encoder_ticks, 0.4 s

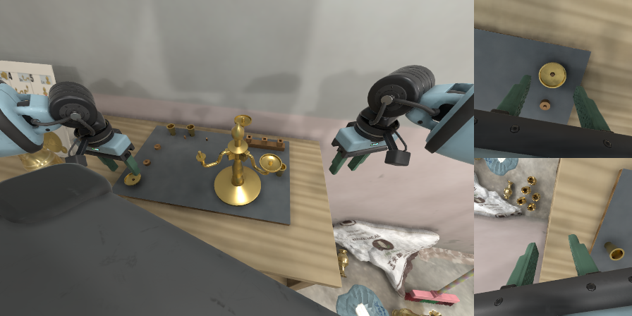R joints 121 22 -98 85 -83 86 -157, 542 -92 128, -1 0 -100, -63 78 0, 45. L joints 115 100 -97 130 -94 85 -137, 309 457 84, 0 0 -100, -23 97 0, 62. Torso joints 430. Base. Head 26 50. Camera 171 34 495, 58 28 -76, 43 -90 0
3423,2298,936,3013,1105,3023,265,45,3355,3183,945,3525,978,3020,494,62,430,0,0,2048,2340,2614

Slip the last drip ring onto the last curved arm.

3422,2298,935,3013,1105,3023,265,45,3345,3183,938,3525,967,3005,496,62,430,0,0,2048,2340,2614
